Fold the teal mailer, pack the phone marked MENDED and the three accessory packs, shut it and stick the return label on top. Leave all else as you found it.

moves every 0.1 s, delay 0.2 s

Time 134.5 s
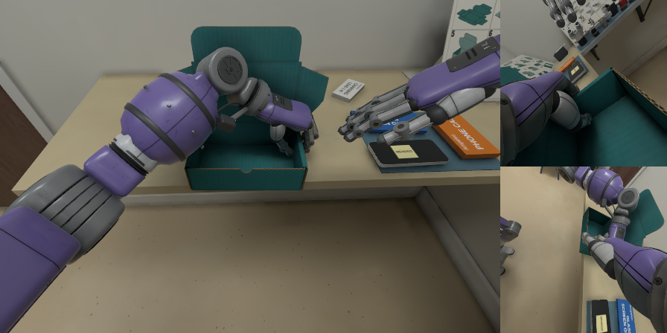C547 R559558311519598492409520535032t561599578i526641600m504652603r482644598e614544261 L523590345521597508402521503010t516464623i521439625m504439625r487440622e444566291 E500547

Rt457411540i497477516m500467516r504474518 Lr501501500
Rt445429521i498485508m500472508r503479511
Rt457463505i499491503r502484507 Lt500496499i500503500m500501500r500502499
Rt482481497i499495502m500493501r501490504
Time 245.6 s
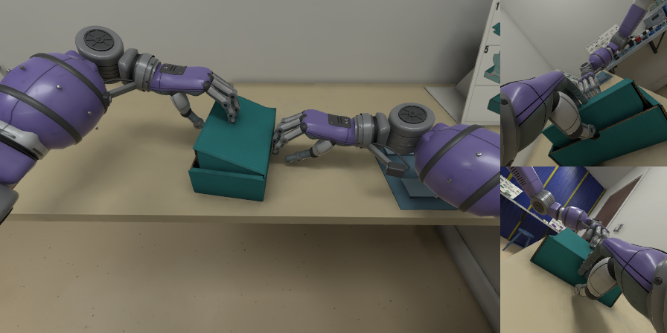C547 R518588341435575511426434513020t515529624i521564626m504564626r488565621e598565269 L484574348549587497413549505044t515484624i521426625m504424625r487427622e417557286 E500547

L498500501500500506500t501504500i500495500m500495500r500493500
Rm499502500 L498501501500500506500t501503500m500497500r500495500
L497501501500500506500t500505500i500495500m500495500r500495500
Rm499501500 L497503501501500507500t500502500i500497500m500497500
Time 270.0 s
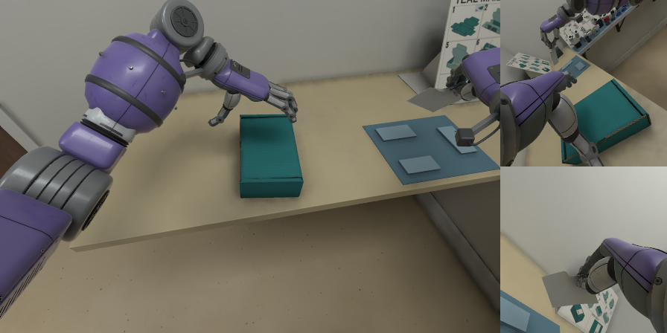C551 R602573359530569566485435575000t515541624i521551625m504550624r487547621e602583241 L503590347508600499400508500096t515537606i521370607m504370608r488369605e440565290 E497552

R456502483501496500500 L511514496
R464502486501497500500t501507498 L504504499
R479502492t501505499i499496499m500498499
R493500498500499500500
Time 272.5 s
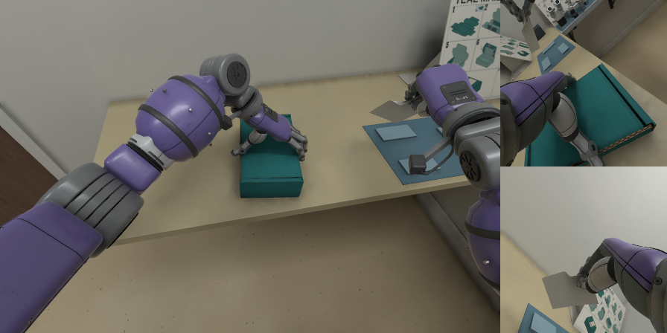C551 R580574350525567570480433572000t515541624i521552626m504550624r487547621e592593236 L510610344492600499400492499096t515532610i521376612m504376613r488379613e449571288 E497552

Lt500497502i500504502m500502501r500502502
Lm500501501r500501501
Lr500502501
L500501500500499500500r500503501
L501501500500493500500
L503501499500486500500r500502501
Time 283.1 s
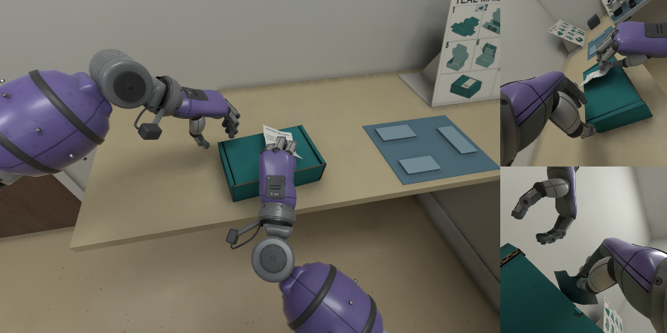C551 R515596336526535590488409539000t515540624i521551625m504550624r487547621e562605233 L483594344508599514412514454042t515482625i521425625m505425625r488425622e405560276 E497552

hold
hold
R501500500500496500500 L503500502t500497500i500502500r500501500
R501501499500492500500 L507501503t500493499i500504500m500502500r500502500
R502502499500491500500 L509502504t500498500i500501500m499500500
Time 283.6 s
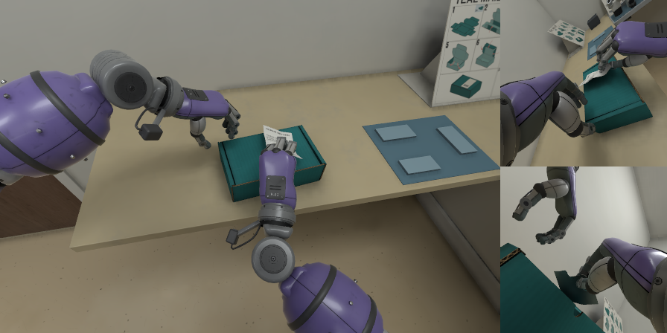C551 R515596336525535590488409539000t515540624i521551625m504550624r487547621e564605233 L483594344508599514413514454040t515481625i521427625m505425625r488425622e405560277 E497552

R502503498501492501500 L509503504m499502500
R501503498501493501500 Lm500501500
R501504499502495501500
R501504499502497501500 L500500500
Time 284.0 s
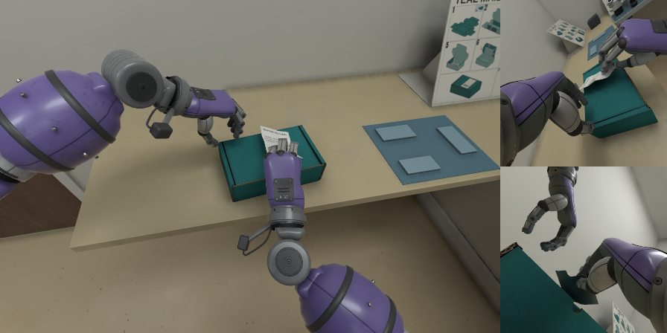C551 R515597336515535593484408537000t515540624i521551625m504550624r487547621e569604233 L486595346508599514412514454036t515478625i521428625m504427625r488427622e408561278 E497552

R501504499502497501500
R500503499501498500500
hold
hold
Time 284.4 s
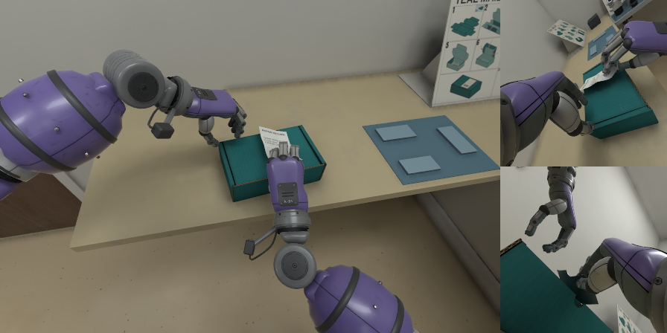C551 R515599335510532594483407533000t515540624i521551625m504550624r487547621e573603234 L486595346508599514412514454036t515479625i521428625m504427625r488427622e408561278 E497552

hold
R500500500500499500500 L514500505498503501500
L528499510496506502500
R501501501500498500500 L539499514495508503500
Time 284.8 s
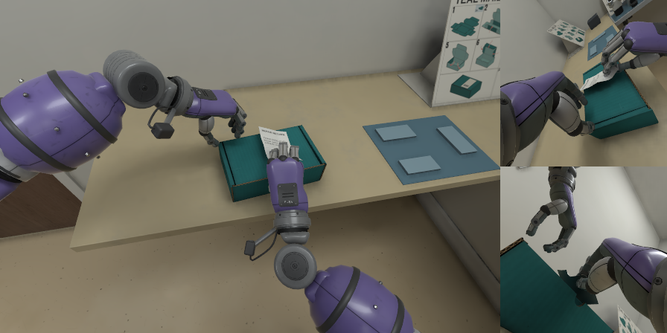C551 R515599335509532594483407533000t515540624i521551625m504550624r487547621e574602234 L488595346508599513412513455036t515479625i521428625m504427625r488427622e410561280 E497552

R501501501500498500500 L541499516494508503500e545488529
R501500500500498500500 L540500515495508503500
L537501514495508503500
R500500500500499500500 L531508511496507504500
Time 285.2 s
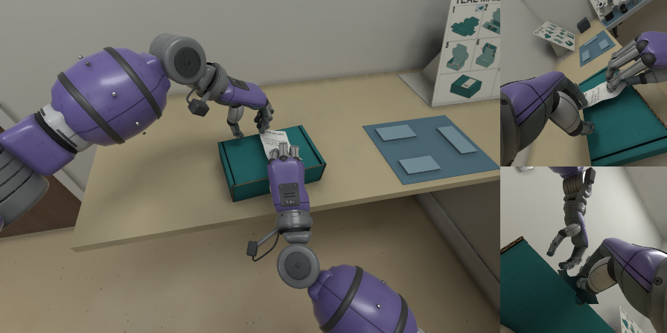C552 R515599335507532594482407533000t515540624i521551625m504550624r487547621e575602234 L504595352505600504407506465036t515479625i521428625m504427625r488427622e428557291 E497552

L522515508498505504500
L512518504500503503500
L504515502
L501512501
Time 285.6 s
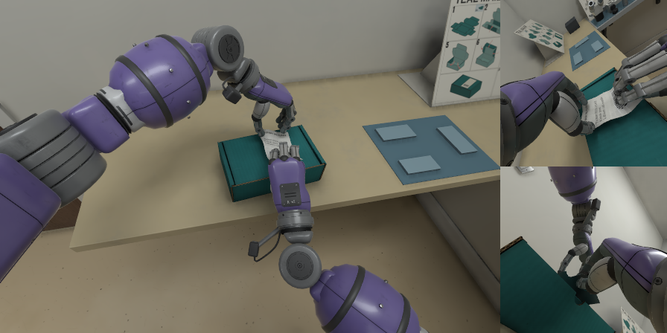C552 R515599335506532594482407533000t515540624i521551625m504550624r487547621e575602234 L513600355500600500404500472037t515479625i521428625m504427625r488427622e442555295 E497552

L500510500500500500500
L500506500
hold
Lt500498500
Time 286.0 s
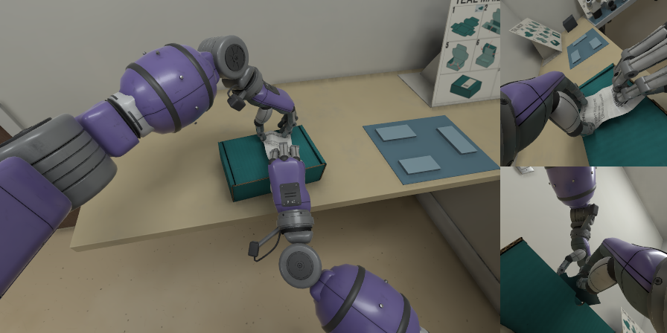C551 R515599336506532594482407533000t515540624i521551625m504549624r487547621e575602234 L514603356500600500404500472037t515480625i521428625m504428625r488427622e444556295 E497552

hold
Li501500500
L499500500t499498500
L499493500m499500501
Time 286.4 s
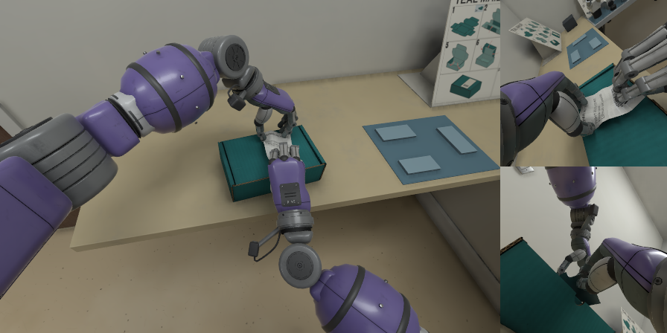C551 R515599336506532594482407533000t515540624i521551625m504549624r487547621e575602234 L514603356500600500404500472037t515480625i521428625m504428625r488427622e444556295 E497552

L500486500t499498500
L500484500
L500489500t501500500
Lt501501500i499500500m501500499
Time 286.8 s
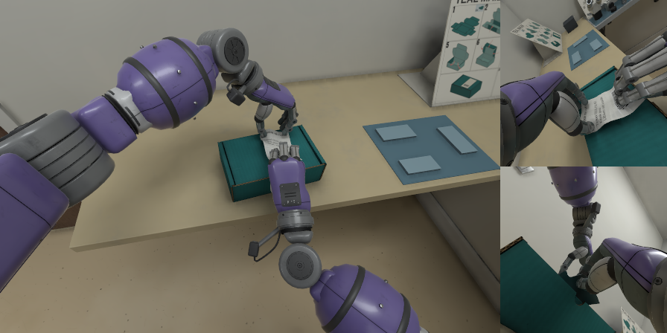C552 R515599335506532594482407533000t515540624i521551625m504549624r487547621e575602234 L514599355500600500404500472035t514478625i522428625m503427626r488427622e443555295 E497552

hold
Lt500501500
Lt500498500i500502500m500502500r500503500
R502500500500498500500 L501500500499497501500t500495499i500503500m500501500
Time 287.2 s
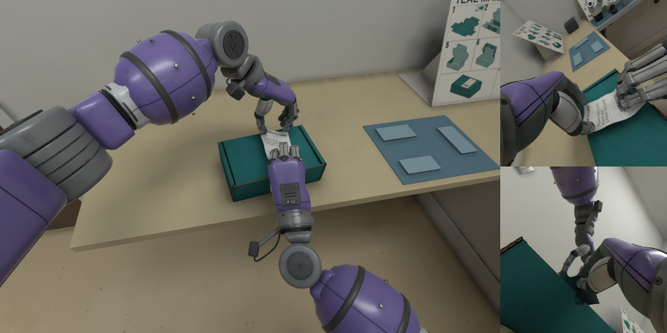C551 R515599335506532594482407533000t515540624i521551625m504549624r487547621e575602234 L514597356500600500404500472036t515479625i521428625m504428625r488427622e443554296 E497552

R503501499500496500500 L503499500499493502500t500497500m500501500
R504501499500495500500 L504498500499491503500t500499500i500501500r500503500
R504501499500495500500 L504498500499491503500t500496499i500503499m500502500r500505500
R504500500500495500500 L503499500499492502500t500499500i500502500r500502500
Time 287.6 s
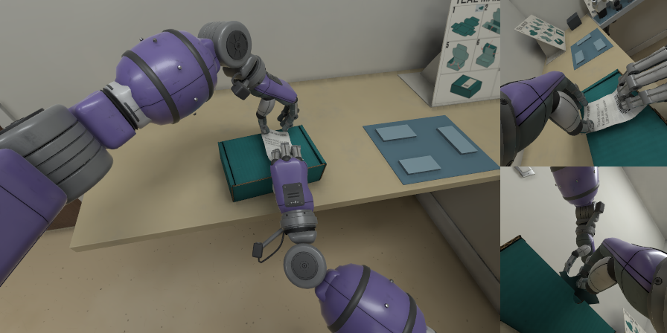C551 R516599335502532595480407532000t515540624i521551625m504549624r487547621e579600234 L515597355498600499406497465031t515475624i521431625m504429625r488430622e443554296 E497552

R503500500500495500500 L503499500499492502500t500496500i500504500m500504500r500505500
R503500500500495500500 L503499500499491503500i500503500m500504500e501494502
R504501500500495500500 L504498500499491503500t500496500i500505500m500504500r500505500
R504501500500495500500 L504498500499491503500t500496500i500504500m500504500
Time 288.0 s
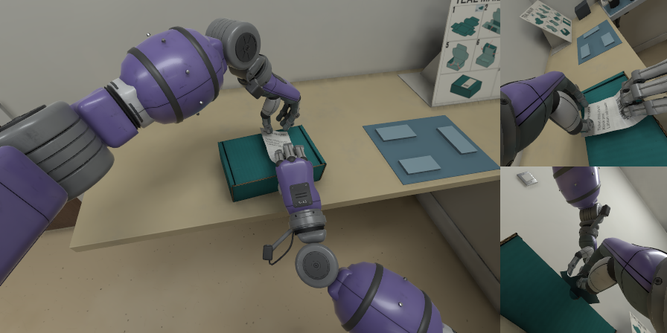C551 R517599335495532595478407531000t515540624i521551625m504549624r487547621e584598235 L516596355494600496412493454023t515472624i521435625m504433625r488436622e444552296 E497552

R503501500500495500500 L504498500499492502500i500504500m500504500
R502501500 L502499500499495502500t500497500m500504500
Lt500497500i500502500m500501500
L500500500500500500500t499499500m500501500
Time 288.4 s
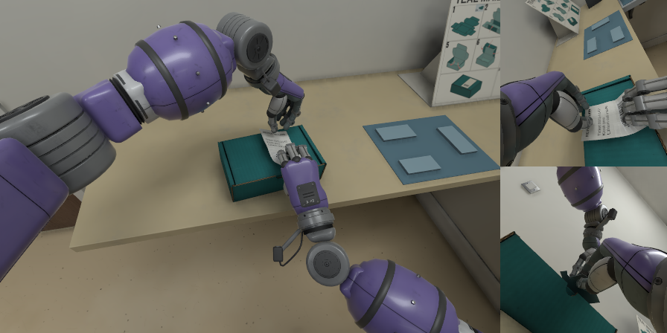C551 R518599335490532594476407529000t515540624i521551625m504549624r487547621e587596236 L517596355492599494417490445015t516468624i521439625m504437625r488439622e445551297 E497552

Lt500498500i500501500
L500502500t499500500i501500500m500502500
L501510500i500499500
L502518500t500501500
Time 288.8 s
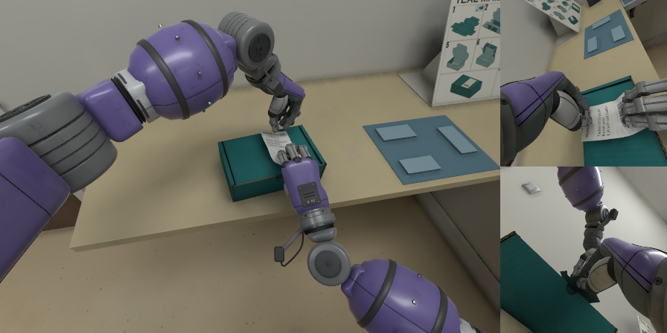C551 R518600335489532594476407529000t515540624i521551625m504549624r487547621e588596236 L517596355491599494417490444011t515466624i521440625m504439625r488439622e446550297 E497552

L502519499
L501514500
L500507500
L500503500
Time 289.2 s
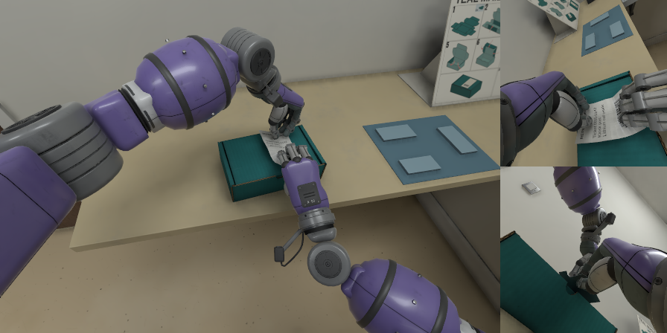C551 R518600335489532594476407529000t515540624i521551625m504550624r487547621e588596236 L518602355491599494417490445012t515466624i521439625m504440625r488439622e446553296 E497552

hold
Lm500499500
Rt500504499i500498500
Rt500501500i500499500m500499500 Li501500501
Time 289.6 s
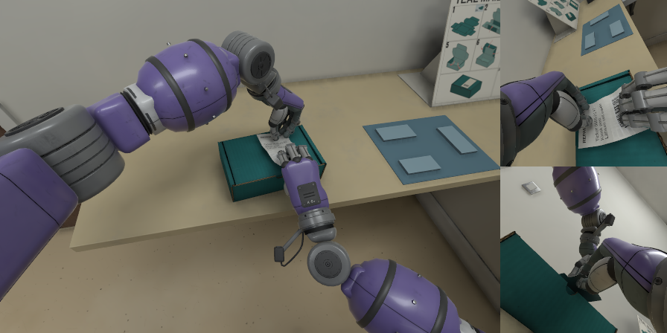C551 R518600335489532594476407529000t515540624i521551625m504550624r487547621e588596236 L518602355492599494417490444012t515467624i521440625m504440625r488439622e447554296 E497552

R500499500t500499500i500501500m500501500
Rt500499500i500502500m500502500r500502500 Li501499501
Rt500499500i500505501m500502500r500503500
Rm500502500
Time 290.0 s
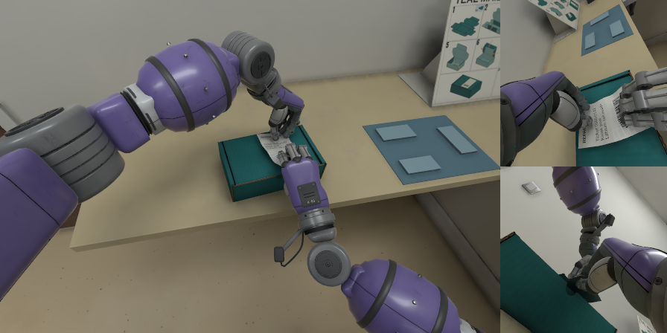C551 R518599335489532594476407529000t515538624i521550625m504550624r487547621e588596236 L518602355492599494417490444012t515467624i521441625m504440625r488439622e447554296 E497552

Ri500506501
Rt501499500i501507501 Li500497500
Rt501499499i501508501
Ri501506501
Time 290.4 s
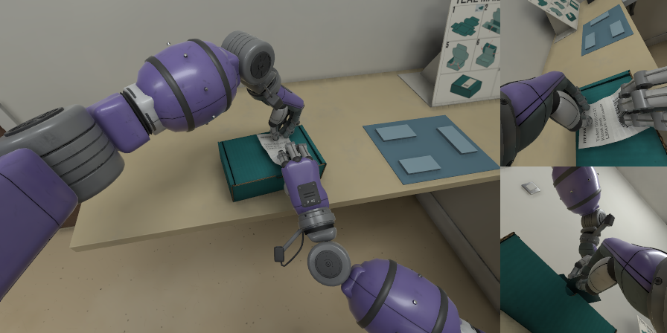C551 R518599335489532594476407529000t515538624i521551626m504553624r487550621e588596236 L518602355492600495417490444012t515467624i521441625m504439625r488439622e447554296 E497552

hold
Li500497501
Rt500499500i500503499m500502500r500502500 Lm499500501
Rt500498500i500506500
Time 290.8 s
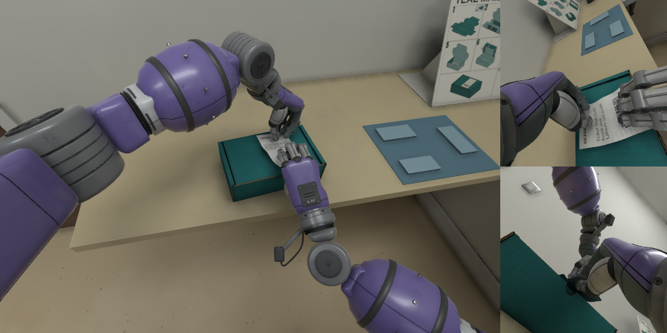C551 R518599335489532594476407529001t516536623i521553626m504553624r487550621e588596236 L518602355492599494417490445012t515467624i521440625m504440625r488439622e447554296 E497552

Rm500502500
Ri500501499 Lm500499501
R501500500t500497500i500502499m500505500r500504500
R501499500t499496500i500503499r500508500 Li500497501
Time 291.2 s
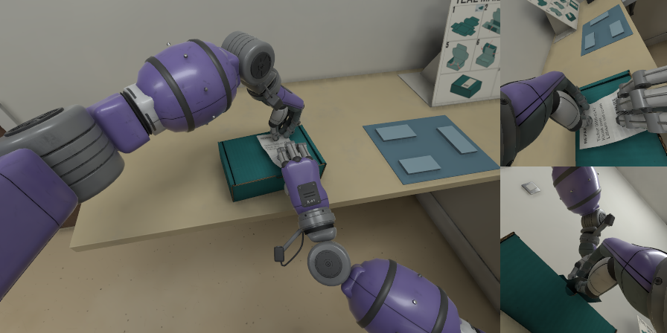C551 R518599335489532594476407529007t516534624i521558626m504555624r487552621e588596236 L518602355492599494417490445012t515467624i521440625m504441625r488439622e447554296 E497552

R501499499t499495501i500505500m500505501r500509501
R502500493t499494501i500504501m500505501r500508501 Lm500498501
R504501486t500493501i500504501m500505501r500507501 Li500496501
R505500483t500495500i500504500m500504500r500505500
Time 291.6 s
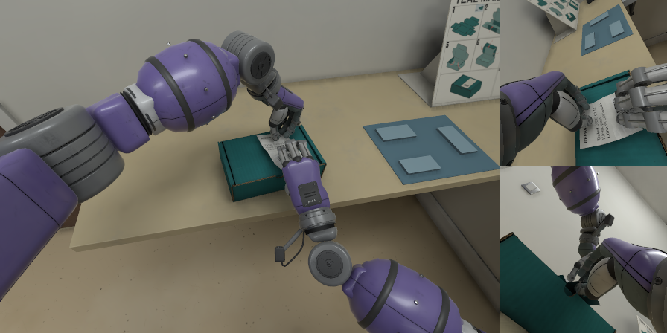C551 R519599334490532594476407529018t515528625i521562625m504561625r487561621e588595235 L518602355492599494417490445012t515467624i521440625m504441625r488439622e447554296 E497552

R505500483t500499500m500503500
R506500484499500500500t500497500i500504500m500504500r500503500
R507500484497500499500i500503500r500503500 Lm501498501
R507498486497501499500t500497500i500504500m500504500r500504500 Li500497502
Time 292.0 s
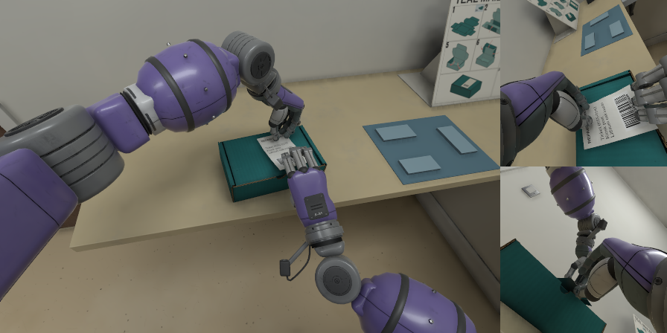C551 R521599328489532594476407529025t515526624i521565625m504565625r487566622e591594232 L518602355492600494417490445012t515467624i521439625m504440625r488439622e447554296 E497552

R507498486497501498500t500499500 Lm500497501
R507499485497501499500t500498500i500504500m500504500r500504500
R507499486497501499500
R504499492
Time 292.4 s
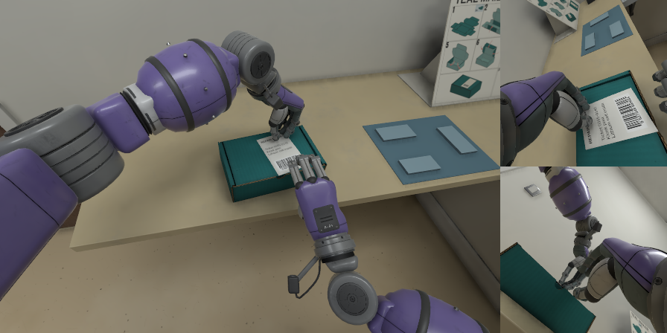C551 R524599321491537592475410534033t515522625i521570625m504570625r487571622e596591225 L518602355492600494417490445012t515467624i521440626m504439626r488439622e447554296 E497552

hold
Li501496500m500499500
hold
Lm500500501
